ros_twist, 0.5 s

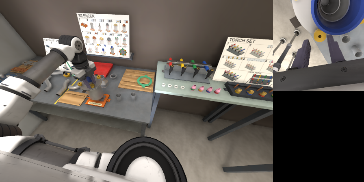R 582 355 225, 0 0 -100, 97 -23 0, 35. Base. Head 11 49. Camera 247 15 609, 65 13 -75, 20 -98 0

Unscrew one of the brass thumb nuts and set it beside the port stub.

twist: {linear: {x: 0.009, y: 0.007, z: -0.016}, angular: {x: 0.00, y: 0.00, z: -1.95}}
gripper: {position: 0.035}
cmd_vel: {linear: {x: 0.000, y: 0.000}, angular: {z: 0.000}}
head: {pan: 0.00, tilt: 0.00}
